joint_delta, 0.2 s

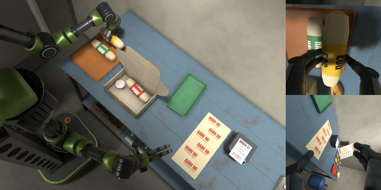R joints 68 -6 125 22 -98 -42, 373 -574 1041, 89 -31 -34, 33 -11 94, 100, tips 0 -59 146, 12 58 146, -12 58 146. L joints -10 27 79 -8 -77 -165, 651 130 939, -17 -2 -99, 98 10 -17, 49, tips 0 33 145, 12 -33 147, -12 -33 147. Torso joints 687. Base. Camera 140 -578 2071, 32 24 -92, 74 -67 8

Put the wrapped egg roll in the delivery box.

R500500500500500500501t500499500i500500500m500500500 L485474603490415514485t500486497i500512498m500511498 B500500500
